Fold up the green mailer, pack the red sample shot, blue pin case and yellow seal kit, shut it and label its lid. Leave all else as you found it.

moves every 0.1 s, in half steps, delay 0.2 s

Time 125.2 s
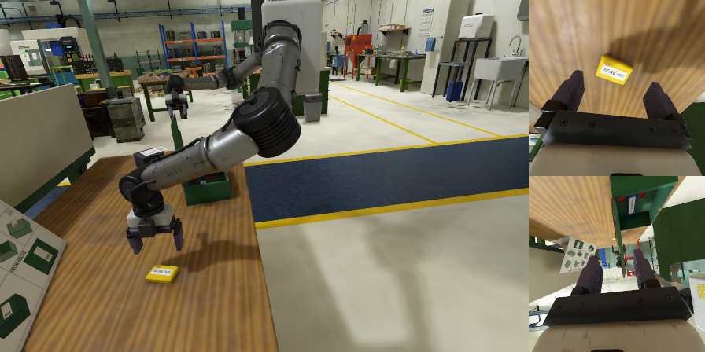C525 R401568561518568429597499524049e455538646 L430613391500600500600500506094e503532378

L501546480500530500500
L501548485500524500500
L498546490500514500500
L499542496
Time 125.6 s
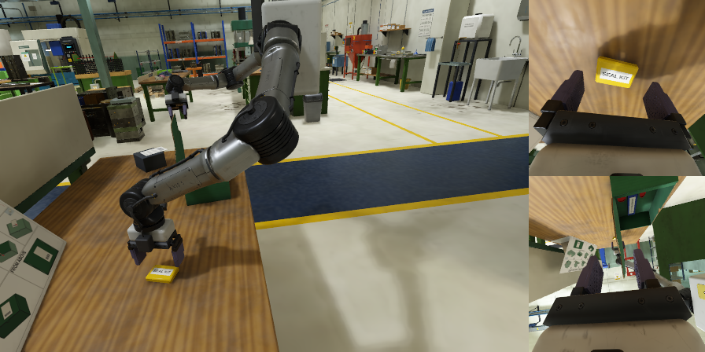C525 R401568561518568429597499524049e455538646 L430622387500600501599500487094e502536380

L500536500498502501500
L500520500
hold
hold
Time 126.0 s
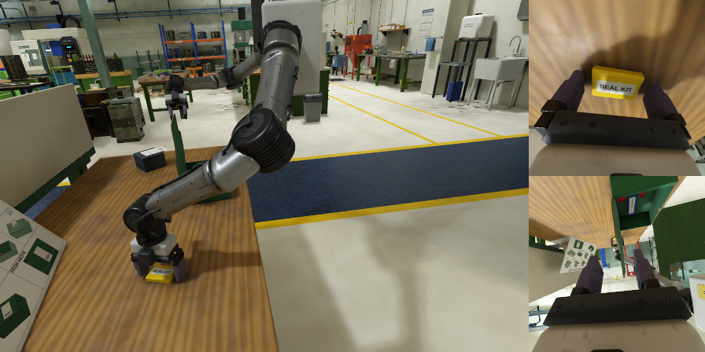C525 R401568561518568429597499524049e455538646 L430630386500600500598500482094e501542383

hold
L500480500
L502458499500502500500
L501450497500510500500
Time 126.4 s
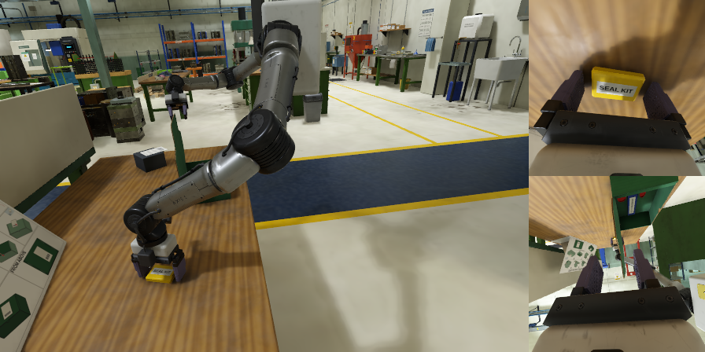C525 R401568561518568429597499524049e455538646 L430630386500600500598500482094e501543383

L502456495500520500500
L503472497502532499500
L504486494502544499500
L505492492500550500500
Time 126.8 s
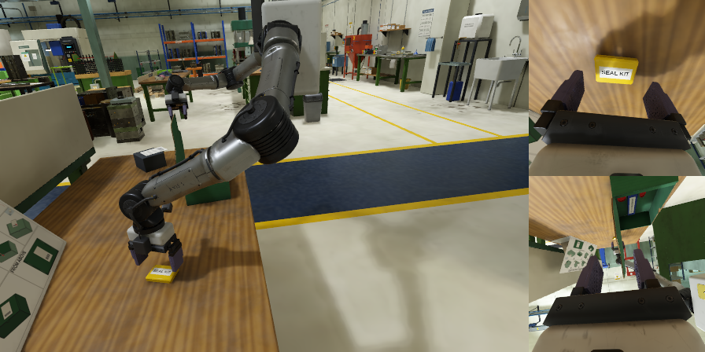C525 R401568561518568429597499524049e455538646 L430620385500600500596500471094e502536380

L505492492500552500500
L506492493500552500500
L506490493500552500500
L508492493500552500500
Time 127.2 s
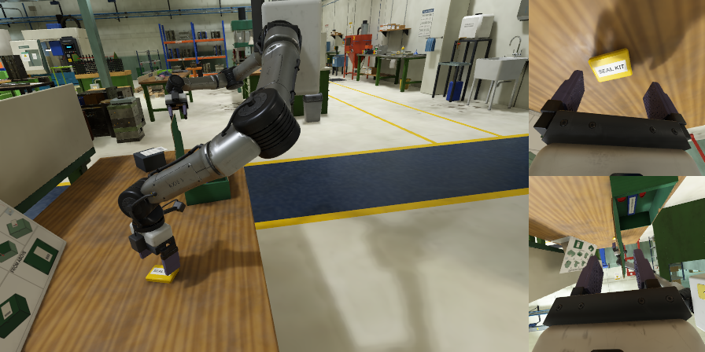C525 R401568561518568429597499524049e455538646 L432618384500600500578500438094e503532378

L507492491500552500500
L505492492500550500500
L505490492500550500500
L505490492500552500500
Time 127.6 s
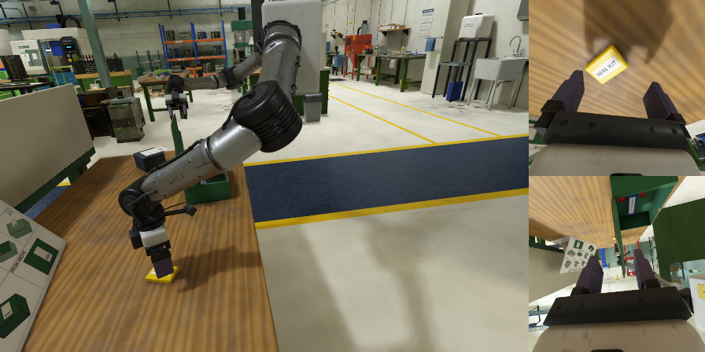C525 R401568561518568429597499524049e455538646 L433616382500600500548500412094e503529377

L505492492500552500500
L506492493500550500500
L506492493500548500500
L504494494500538500500
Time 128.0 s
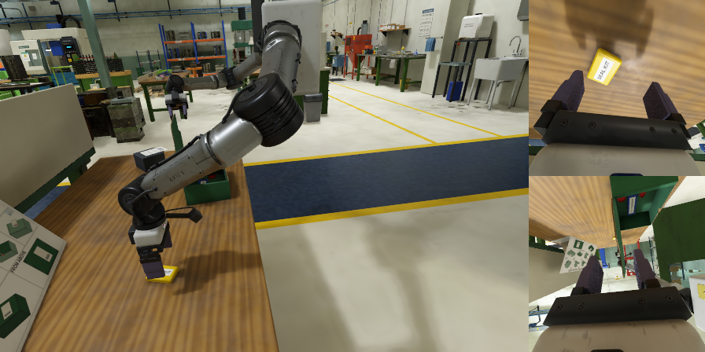C525 R401568561518568429597499524049e455538646 L434614380500600500511500401094e504526376

L503496497500524500500
L502498499500514500500
L502500499
hold
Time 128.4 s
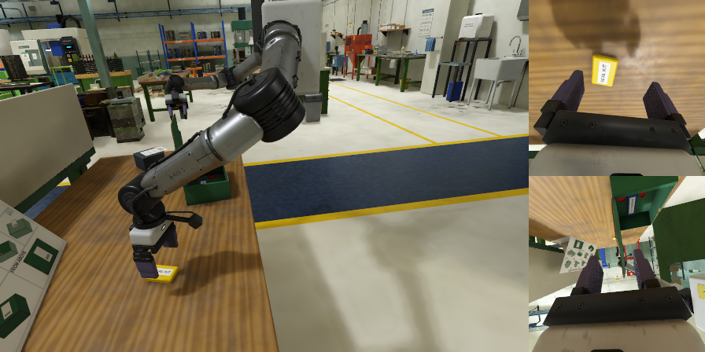C525 R401568561518568429597499524049e455538646 L435613379500600500486500401094e504524375

hold
L498502501500490500500
L497504503500478500500
L494506507500466500500
L495508508500456500500
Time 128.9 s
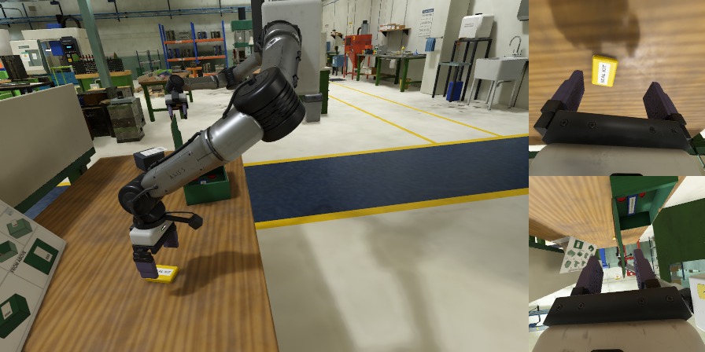C525 R401568561518568429597499524049e455538646 L435613379500600500487500401094e504524375

L495510508500450500500
L495510508500448500500
L493510509500448500500
L492510507500448500500
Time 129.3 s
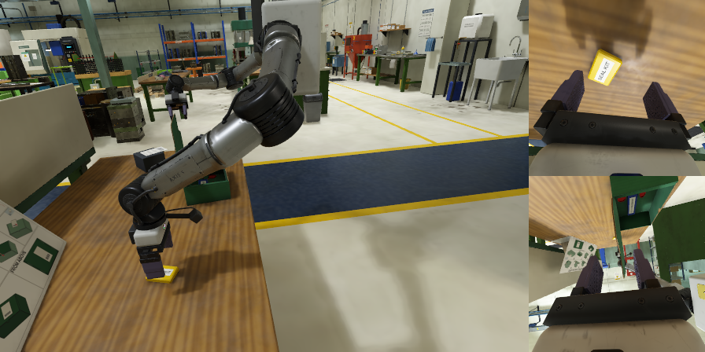C525 R401568561518568429597499524049e455538646 L434615381500600500518500402094e504526376

L492510507500448500500
L493510509500448500500e491512505
L493510509500450500500
L493510509500450500500
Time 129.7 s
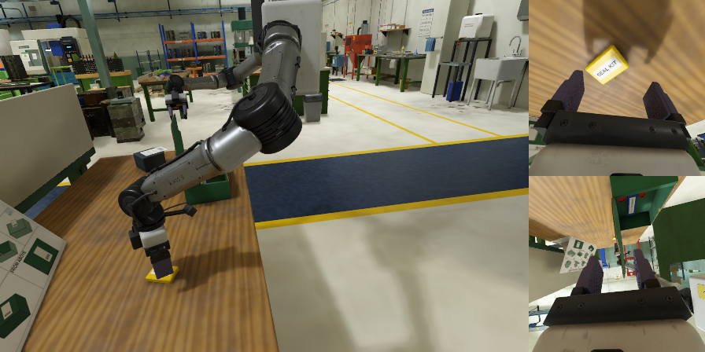C525 R401568561518568429597499524049e455538646 L432617383500600500555500417094e503530377

L495512508500448500500
L495510508500448500500
L494510507500450500500
L492512507500452500500
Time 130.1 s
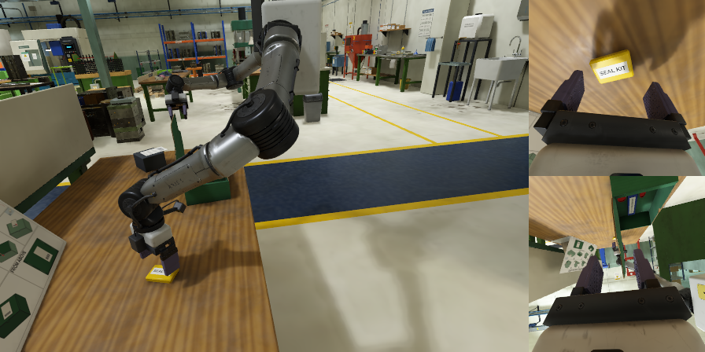C525 R401568561518568429597499524049e455538646 L431619385500600500583500444094e502533379

L494524507500462500500
L496536506500474500500
L500542504500486500500
L501538502
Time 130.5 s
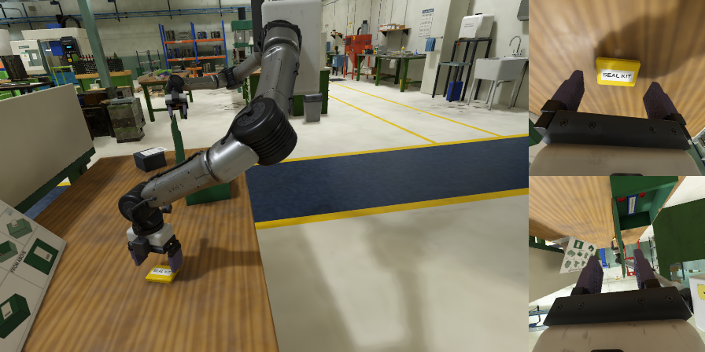C525 R401568561518568429597499524049e455538646 L429623386500600500597500476094e501538381

L500522500
hold
L499500498
hold
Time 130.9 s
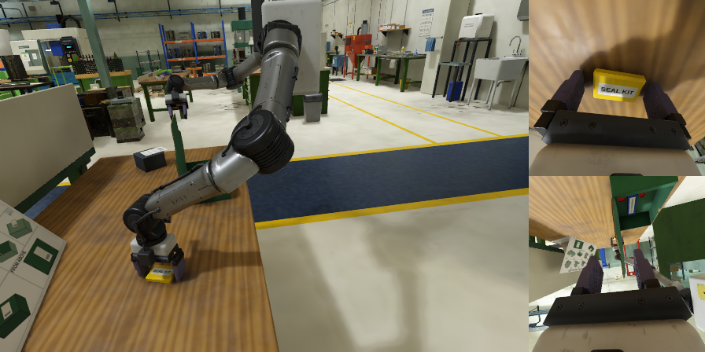C525 R401568561518568429597499524049e455538646 L429630387500600500598500483094e500543384

L500498500
L501480502
L500460500500498500500
L497452497500490500500
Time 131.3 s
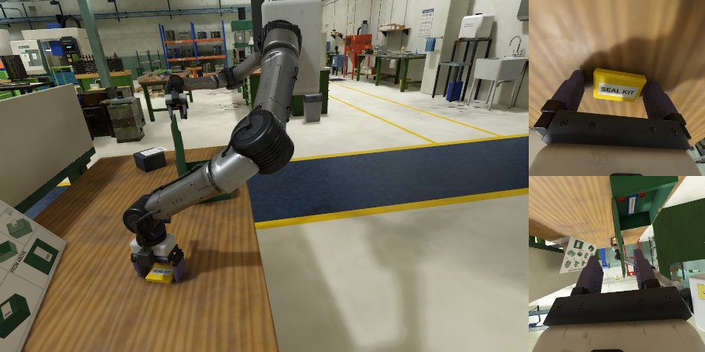C525 R401568561518568429597499524049e455538646 L429630387500600500598500482094e500543384

L495456498500480500500
L491470499500468500500
L488484496500456500500
L486492497500450500500
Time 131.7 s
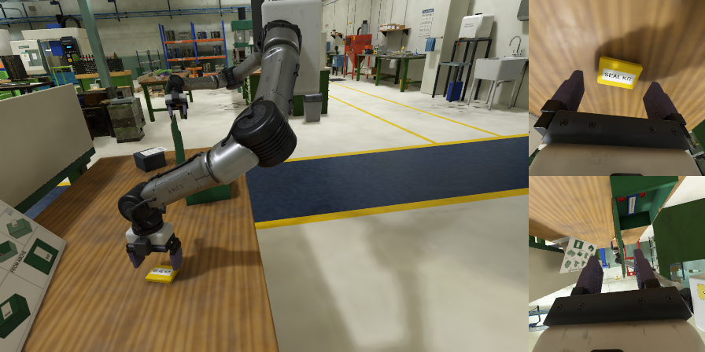C525 R401568561518568429597499524049e455538646 L429621386500600500600500490094e502538381

L485492495500450500500
L485492495500450500500
L486492497500448500500
L486492497500448500500
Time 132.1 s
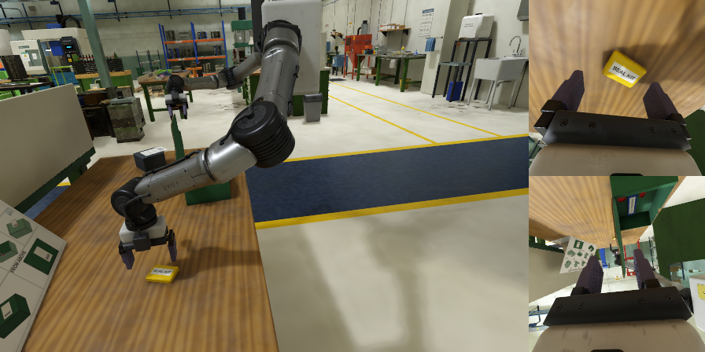C525 R401568561518568429597499524049e455538646 L426618385500600500597500526094e501539381

L485490495500450500500e491502503
L485490495500450500500
L485490495500450500500
L486494497500450500500
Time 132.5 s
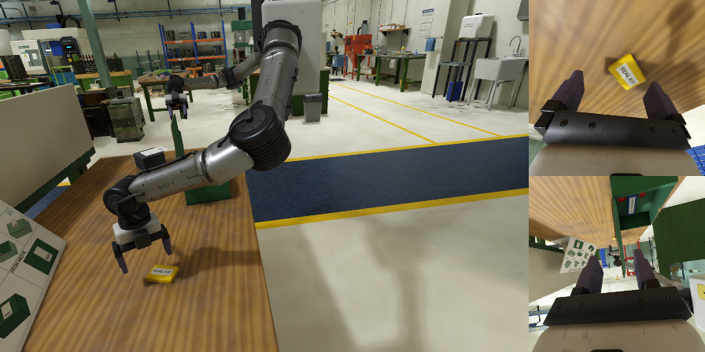C525 R401568561518568429597499524049e455538646 L423616385500600500579500561094e499541382

L486492497500450500500
L486492497500450500500
L486492497500452500500
L490494497500464500500
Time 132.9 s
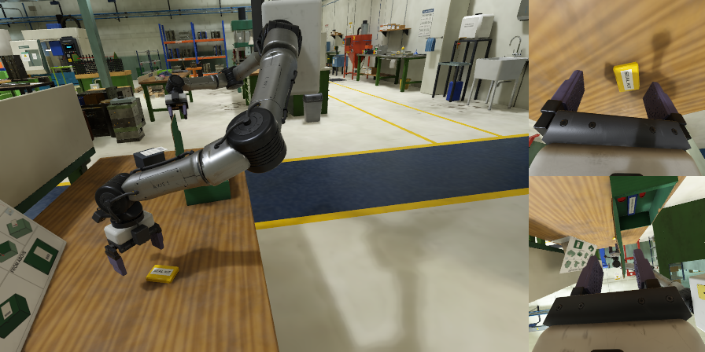C525 R401568561518568429597499524049e455538646 L420614384500600500550500586094e497542384

L495496498500476500500
L497498499500486500500
L497498499
hold
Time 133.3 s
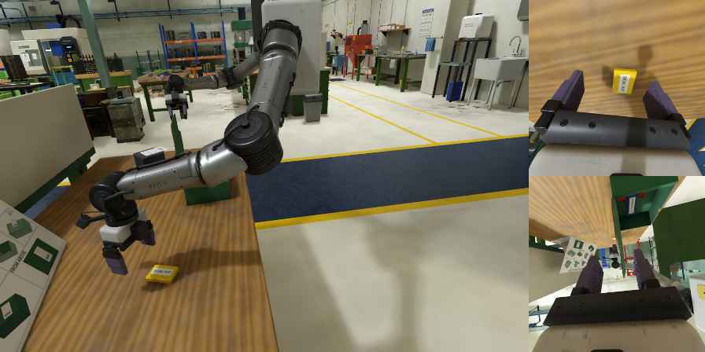C525 R401568561518568429597499524049e455538646 L417613383500600500524500597094e496544385

L500500500500500500500
hold
hold
L503502501500510500500
L507504502500522500500
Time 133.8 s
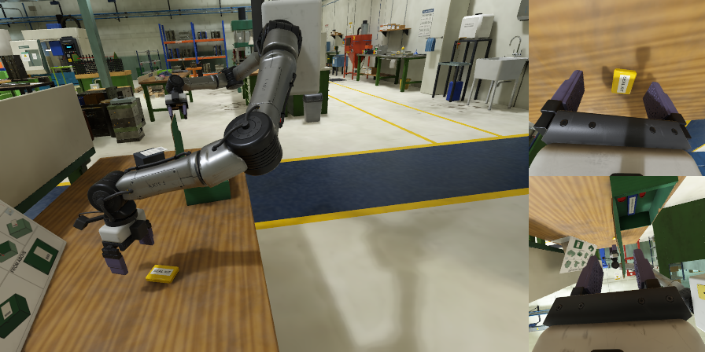C525 R401568561518568429597499524049e455538646 L417613383500600500522500598094e496544385

L512506504500538500500
L517508505500550500500
L518510504500558500500
L518512504500562500500
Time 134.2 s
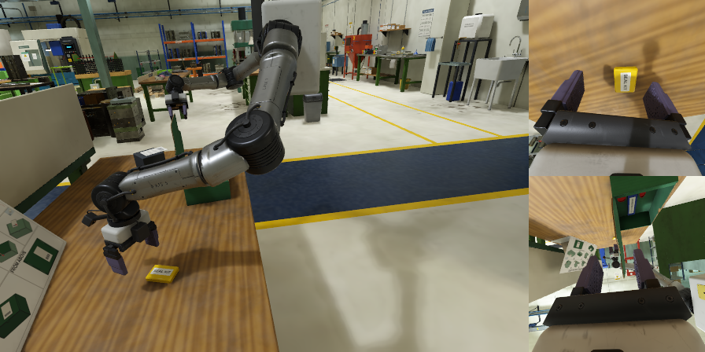C525 R401568561518568429597499524049e455538646 L419614384500600500542500591094e497543384

L519512506500564500500e508482488
L520510508500566500500
L519510506500566500500
L519512506500564500500
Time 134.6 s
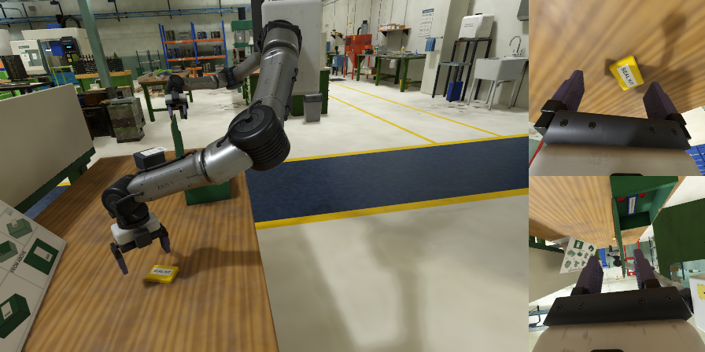C525 R401568561518568429597499524049e455538646 L423616385500600500579500561094e499541382

L519512506500564500500
L519510506500562500500
L517510505500556500500
L514512503500546500500
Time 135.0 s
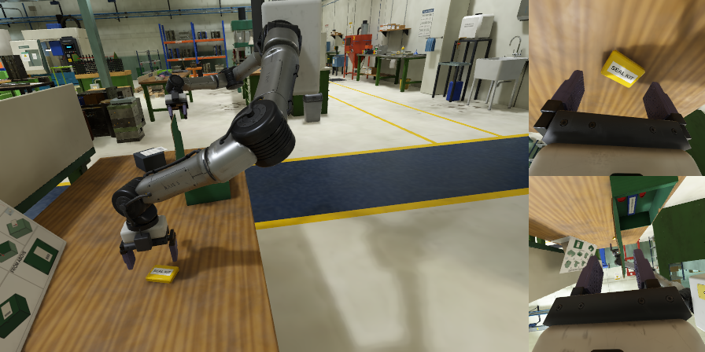C525 R401568561518568429597499524049e455538646 L428619386500600500599500516094e501538381

L510526503500528500500
L503540501500514500500
L501546502
L501540502
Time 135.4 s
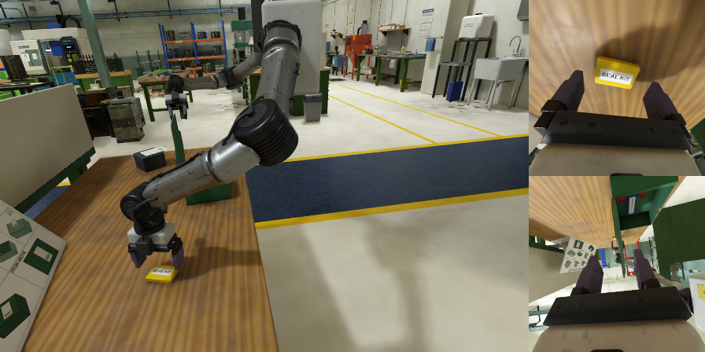C525 R401568561518568429597499524049e455538646 L430623386500600500599500487094e502538380

L500524500500500500500
hold
hold
hold
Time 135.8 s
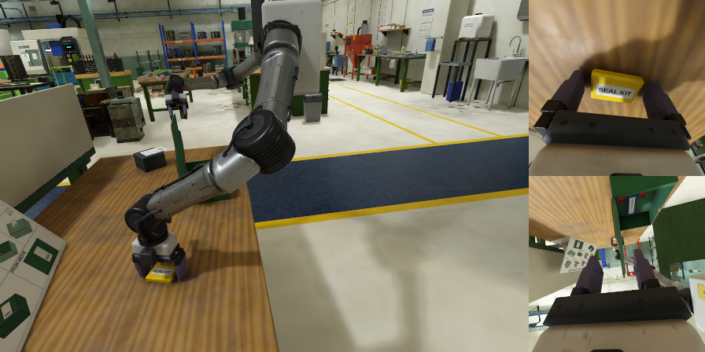C525 R401568561518568429597499524049e455538646 L430631387500600500599500486094e501543383

L500500500500500500460
L500500500500500500460
L500500500500500500460
hold
L500500500500500500460
L500500500500500500460
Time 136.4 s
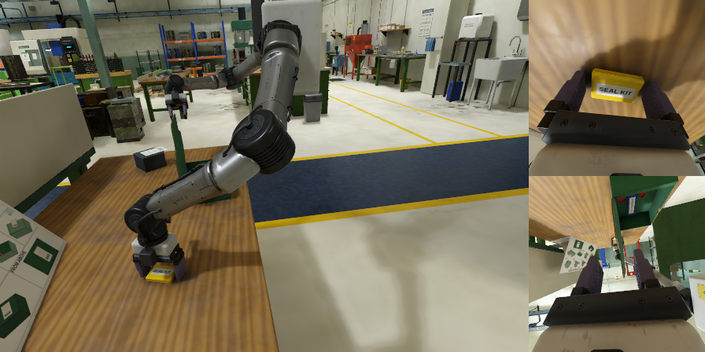C525 R401568561518568429597499524049e455538646 L430630387500600500599500486086e501543383

L500500500500500500490
L500500500500500500490
L500496500500500500490
L500478500500500500490
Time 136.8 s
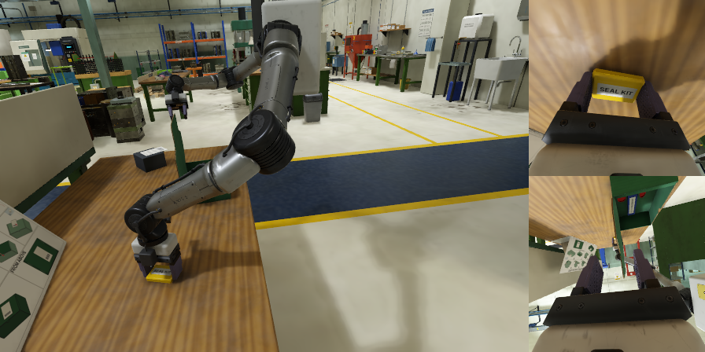C525 R401568561518568429597499524049e455538646 L430630387500600500599500486070e501543383

L500456500
L501430502
L505412507500502500500
L513414529502508499500
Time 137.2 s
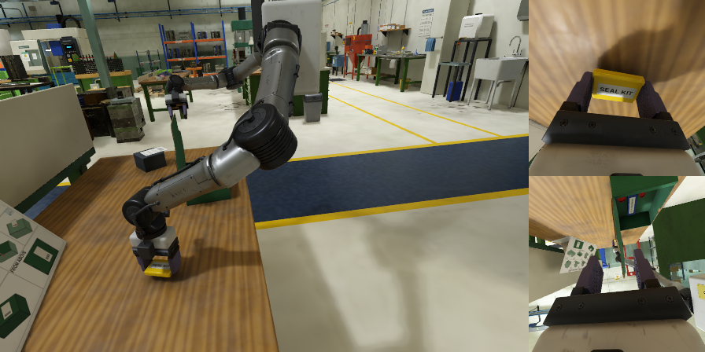C525 R401568561518568429597499524049e455538646 L430624387500600500599500486070e502540382

L521428556502514499500
L530456581500518500500
L535480594500522500500
L537494599502524499500
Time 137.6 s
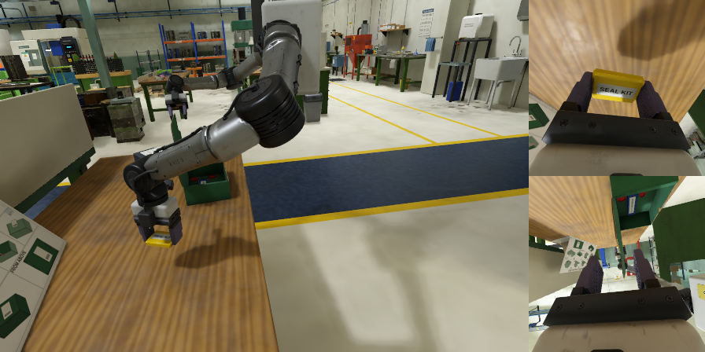C525 R401568561518568429597499524049e455538646 L433606395500600500598500478070e505527376

L539496599502524499500
L539498599500524500500
L537498601500524500500
L537498601501526497500
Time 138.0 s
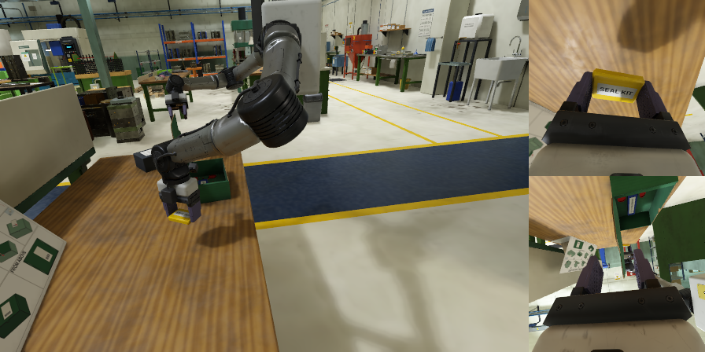C525 R401568561518568429597499524049e455538646 L442605417499600500592500461070e506526376

L535498600501526497500e487552522
L533500601500526500500
L529500602500526500500
L521502603500528500500
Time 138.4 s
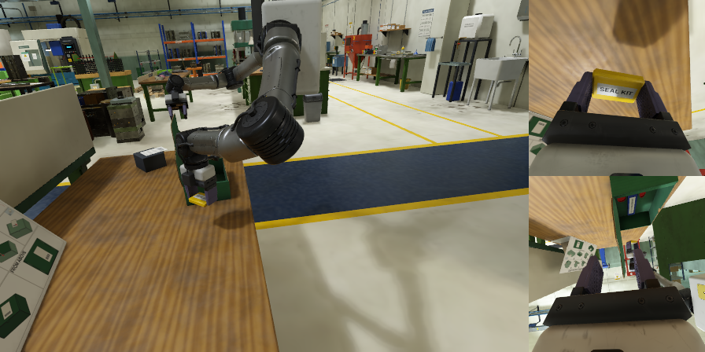C525 R401568561518568429597499524049e455538646 L450604439500600500583500444070e504536380

L511502605500532500500
L501504606502536499500
L492506605502538499500
L486506605500538500500
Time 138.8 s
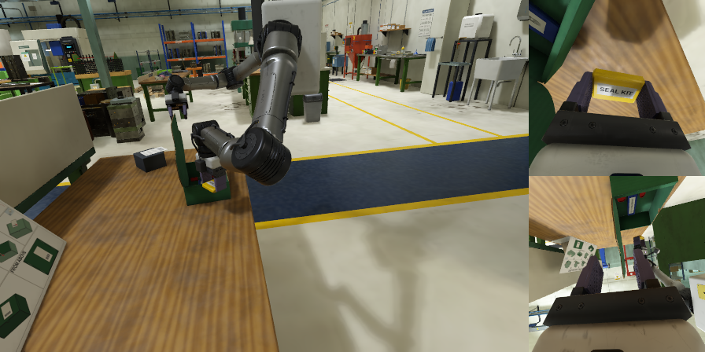C525 R401568561518568429597499524049e455538646 L454605462500600500568500426070e499554390

L480508603500538500500e432554582
L478508602500540500500
L477506594500538500500
L485504574500528500500
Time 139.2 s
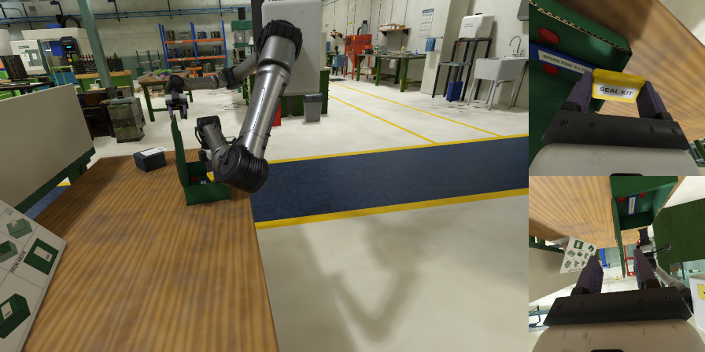C525 R401568561518568429597499524049e455538646 L451606485500600500543500410070e486568408

L490504548502518499500
L494502525502510499500
L497500510500506500500
L499500503
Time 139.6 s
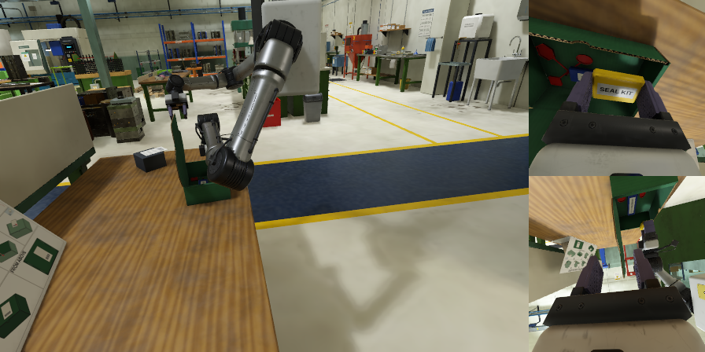C525 R401568561518568429597499524049e455538646 L448607499501600500525500403070e476574423

hold
hold
L496518500
L491536499
L493552498
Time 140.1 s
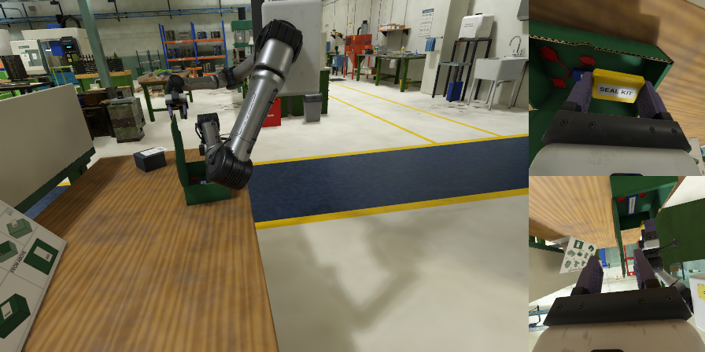C525 R401568561518568429597499524049e455538646 L448607500500600500523500403070e475574424

L496562500
L498562501501500502500
L500556500e509504501
L499540498
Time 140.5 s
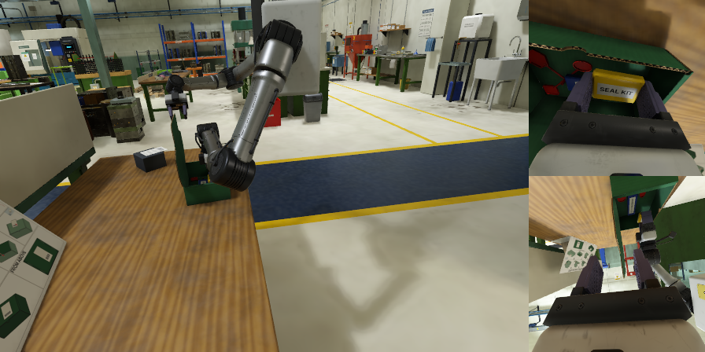C525 R401568561518568429597499524049e455538646 L446618500501600500523500403070e477576424

L499524498
L500518500
L501516502
hold
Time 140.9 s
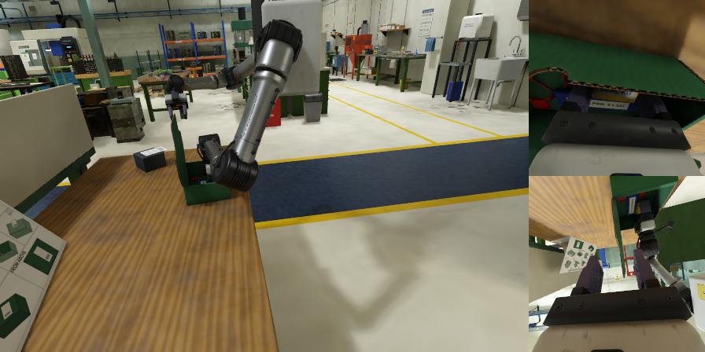C525 R401568561518568429597499524049e455538646 L446627499500600500523500403070e479577425

hold
hold
R504514488500500500491 L500500500500500500515
R509530471 L500498500
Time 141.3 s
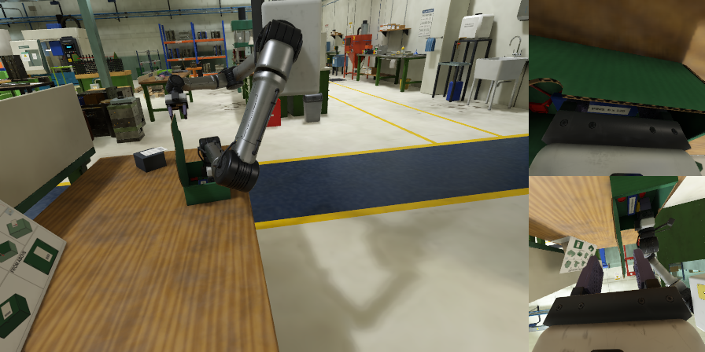C525 R401568561518568429597499524049e455538646 L446629500500600500523500403070e479577425

R515540458
R515544454500502500500
R513544455
R512542457 L500496500
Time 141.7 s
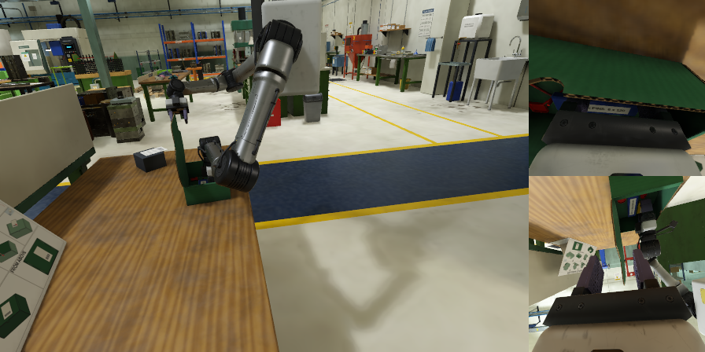C525 R403573555518568429597499524043e455541643 L446629500500600500523500403070e479577425

R510536464 L500478500
R507528472 L499452498
R505518483 L500422500
R501508491 L500402500500502500500
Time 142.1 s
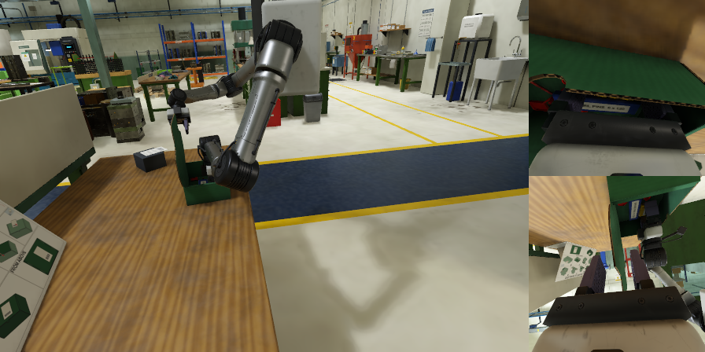C525 R405582546518568429597499523040e454547638 L446627500500600500523500403085e479577425

L497396499503508501500
R500500500 L494398496504518505500e464472483
L492408490508534510500e464462473
L489420487513546512500e471456462
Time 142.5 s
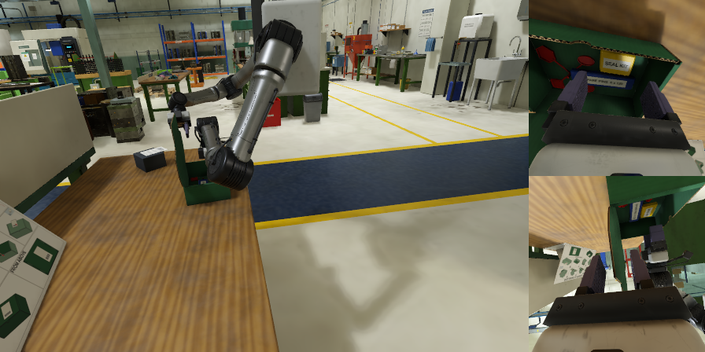C525 R406585544518568429597499523040e453548636 L446607499499600501521501402085e475574423

L488424485514550514500
L488424485514550514500
L489424487514550514500
L489424487514550516500
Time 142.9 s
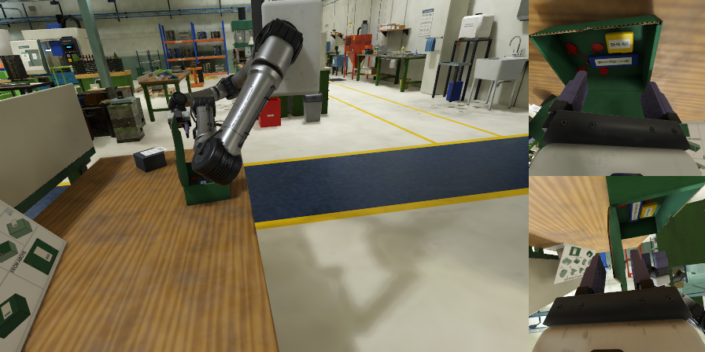C525 R406585544518568429597499523040e453548636 L444589497492599511490510401085e468565416

L491424486514550516500
L491424486514550514500
L487426488514550514500
L479428491514550516500
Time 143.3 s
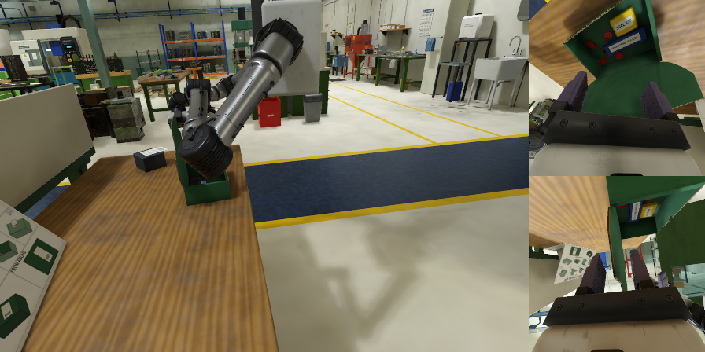C525 R406585544518568429597499523040e453548636 L442572494487596526452517414085e465554406

L464436496513550519500
L446446505512548521500
L424456513510548522500
L413468519509546524500
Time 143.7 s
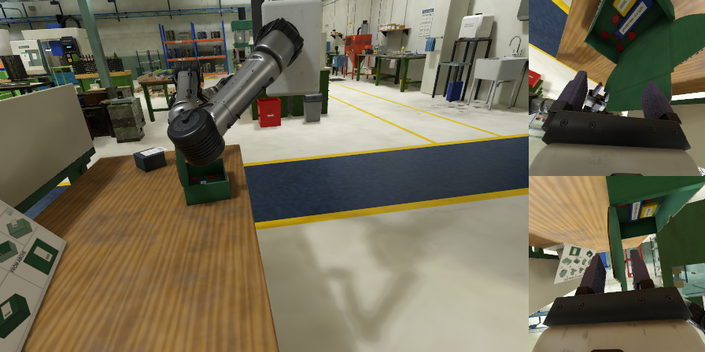C525 R406585544518568429597499523040e453548636 L437556492488591540421516441085e463543400

L422488526508536523500
L441512530504526516500
L466536534501514508500
L483550534501504504500
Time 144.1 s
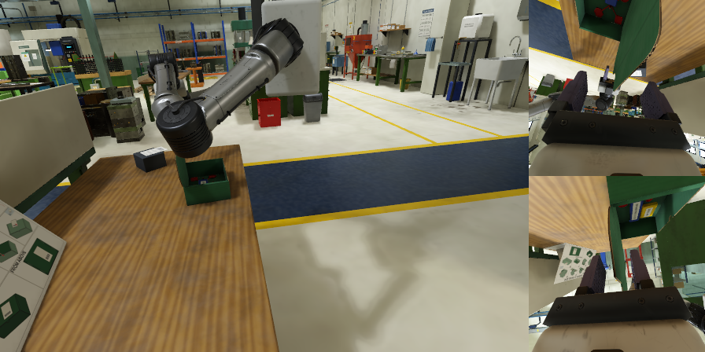C525 R405585544517568429597499523040e453548636 L420549496489586550405505471085e456540403

L494552530
L496542525
L497524516
L498510507
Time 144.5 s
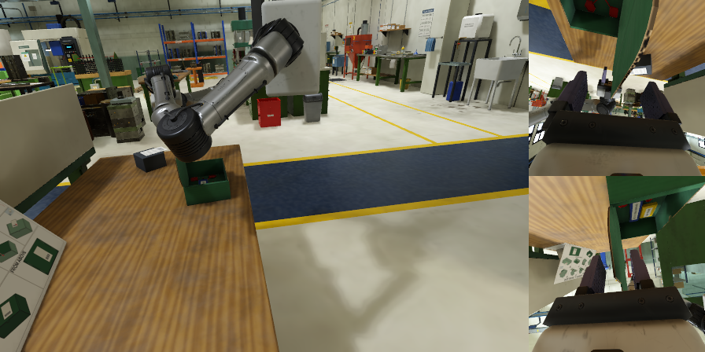C525 R406585544518568429597499523040e453548636 L415558503489585552403501477085e454545410

hold
hold
hold
R500500500500500500460 L500500500500500500460
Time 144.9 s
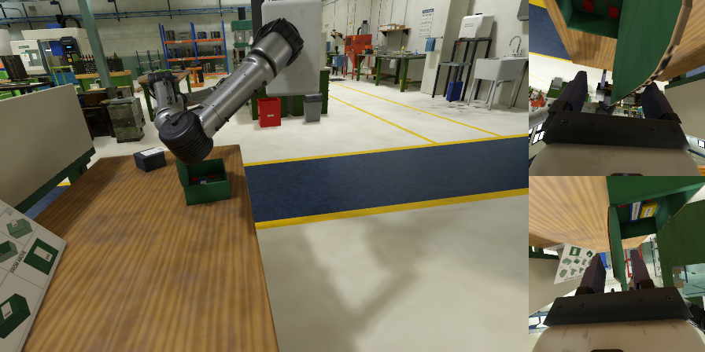C525 R406585544518568429597499523040e453548636 L414561505489585552403501477085e454547411

L500500500500500500460
L500500500500500500460
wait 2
L500500500500500500460
L500500500500500500460
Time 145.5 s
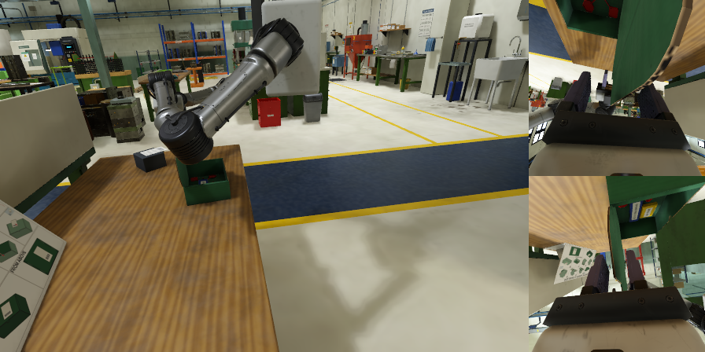C525 R406585544518568429597499523025e453548636 L414561505489585552403501477070e454547411

L500500500500500500460
L500500500500500500460
L500500500500500500461
hold
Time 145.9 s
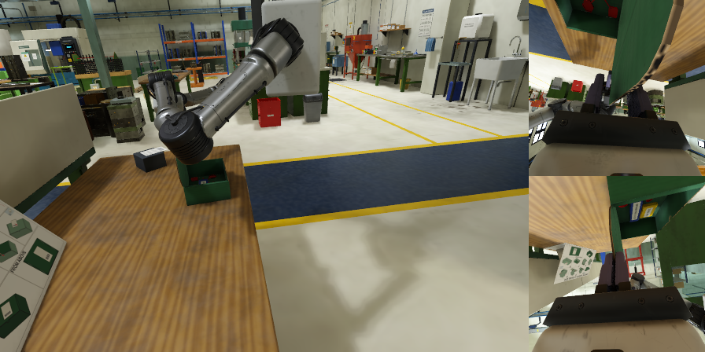C525 R406585544517568429597499523002e453548636 L414561505489585552403501477034e454547411

hold
hold
hold
L499500498499500503500
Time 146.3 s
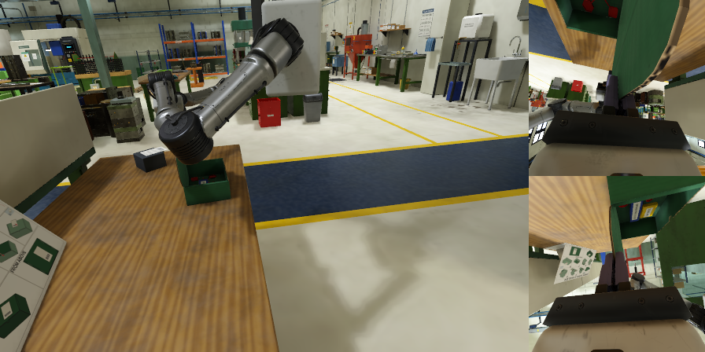C525 R406585544517568429597499523002e453548636 L414562505489585552403501477003e454547411

L503500497496500508500
L507500495495498515500
L509502497493498526500
L513504500490498536500
